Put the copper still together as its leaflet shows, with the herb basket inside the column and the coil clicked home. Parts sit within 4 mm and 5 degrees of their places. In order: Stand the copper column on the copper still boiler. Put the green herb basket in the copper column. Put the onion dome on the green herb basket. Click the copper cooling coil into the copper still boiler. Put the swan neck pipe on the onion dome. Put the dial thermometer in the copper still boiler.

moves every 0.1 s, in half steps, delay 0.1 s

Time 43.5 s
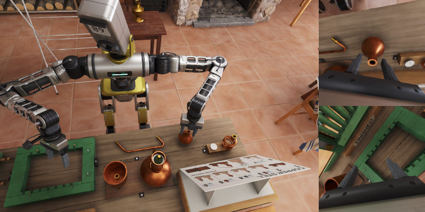C555 R406704318500589455412522543083e345669379 L555724365497598480599499484055e591663440

hold
hold
L500500500500500500460
L500500500500500500460
L500500500500500500460
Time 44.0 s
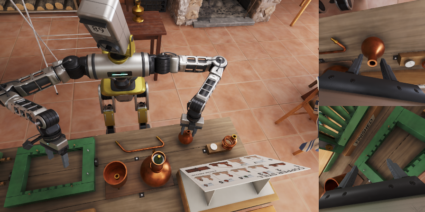C555 R406704318500589455412522543083e345669379 L555724365497598480599500484034e591663440

L500500500500500500477
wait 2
L500492500
L498480499
L490460494
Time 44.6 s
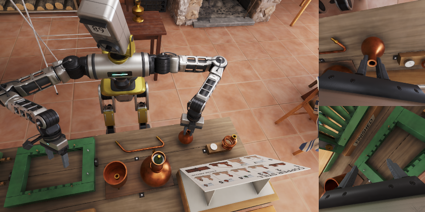C555 R406704318500589455412522543083e345669379 L555723366497598480599500484023e591663440

L478444489
L465430484e496464465
L453420477
L446414473
